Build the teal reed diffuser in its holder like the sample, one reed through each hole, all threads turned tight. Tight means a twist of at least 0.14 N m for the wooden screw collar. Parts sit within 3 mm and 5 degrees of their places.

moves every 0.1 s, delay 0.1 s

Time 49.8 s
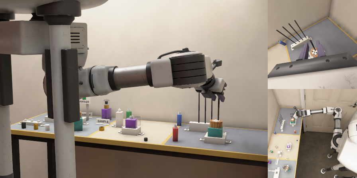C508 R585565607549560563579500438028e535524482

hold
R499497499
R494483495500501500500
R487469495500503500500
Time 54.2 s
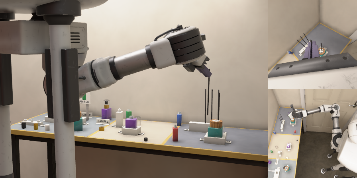C508 R575541611566560545556500417003e535509494

R515502493
R517503492
R513504495
R507505498
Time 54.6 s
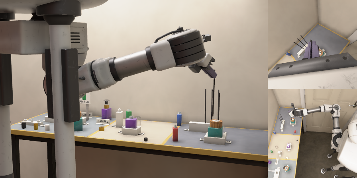C508 R581542609566560545556500417003e535511492

R503506499
R501506499
R500506499
R500506500
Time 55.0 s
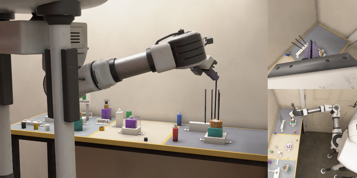C508 R582545609566560545556500417003e535512492

R500505500
R500503500
hold
hold
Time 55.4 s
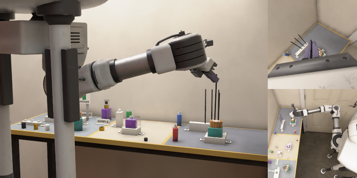C508 R582546609566560545556500417003e536513492

R500512500e501503500
R499525500e502508499
R499536500
R500539500
